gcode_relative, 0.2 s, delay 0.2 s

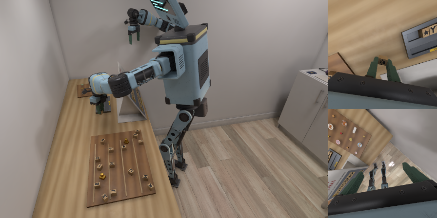R 480 -184 358, 0 0 -100, 0 -100 0, 110. L 383 443 80, 0 1 -100, 4 -100 -1, 24. Base. Camera -423 1307 849, 32 -77 -56, -92 -40 2

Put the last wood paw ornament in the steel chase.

T2 G91 G1 X31.4 Y-28.6 Z-7.5 A-0.1 B-0.2 C-18.3 S18.1
